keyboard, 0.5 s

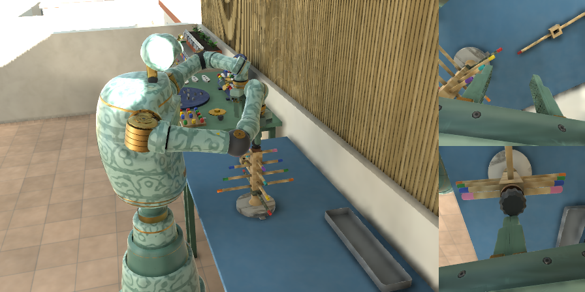R 133 727 1531, 3 100 -4, 92 -2 39, 0. L 76 700 1780, -1 100 1, 52 0 86, 58. Base. Camera 1058, -1 44 90, 100 3 0

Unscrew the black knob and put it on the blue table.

R> a3 r14 w25 i1 j2 z61 L> w1 B 0 1 0.2
